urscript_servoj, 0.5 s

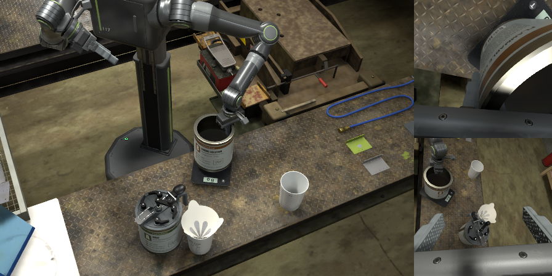R joints 99 -5 52 71 -108 107, 533 183 769, -19 72 -67, 65 60 46, 110. L joints -41 63 116 52 -64 67, 189 492 171, 0 0 -100, 79 -61 -1, 7. Torso joints 852. Camera 1581 859 1820, -61 -21 -76, -34 94 2
servoj([1.7323, -0.0948, 0.9039, 1.2435, -1.8828, 1.8620]) # right
rq_move(0) # right
servoj([-0.7106, 1.1076, 2.0272, 0.9142, -1.1192, 1.1775]) # left
rq_move(240) # left
set_torso([0.852])

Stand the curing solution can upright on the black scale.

servoj([1.7280, -0.0944, 0.9130, 1.2445, -1.8852, 1.8662]) # right
servoj([-0.6947, 1.0468, 1.9769, 0.9121, -1.0805, 1.1068]) # left
rq_move(252) # left
